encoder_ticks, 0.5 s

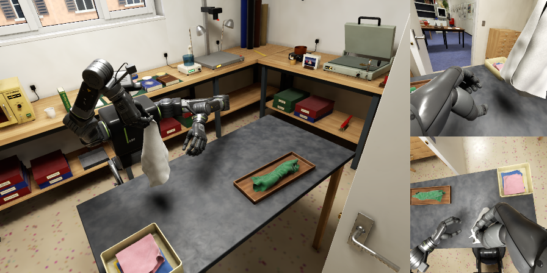R joints 137 11 -68 32 106 -115 80, 529 -69 421, -33 70 -63, 69 -28 -67, 0, tips 11 46 121, 19 52 125, 3 56 127, -13 47 122, -27 49 110. L joints 99 57 -69 118 84 -47 68, 501 79 186, 0 -72 -70, -97 17 -17, 38, tips 15 -20 124, 21 -73 125, 4 -73 125, -12 -74 122, -28 -75 109. Torso joints 179. Base. Camera 1292 -344 823, -70 47 -54, 59 80 -8
3607,2172,1271,2409,3253,735,2964,0,11,46,121,19,52,125,3,56,127,-13,47,122,-27,49,110,3180,2702,1263,3391,3004,1512,2827,38,15,-20,124,21,-73,125,4,-73,125,-12,-74,122,-28,-75,109,179,0,0,2048

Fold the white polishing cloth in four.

3605,2175,1275,2408,3259,731,2987,0,19,71,108,20,35,117,5,43,120,-13,47,122,-27,49,110,3180,2701,1263,3391,3003,1512,2827,38,15,-20,124,21,-73,125,4,-73,125,-12,-74,122,-28,-76,109,179,0,0,2048
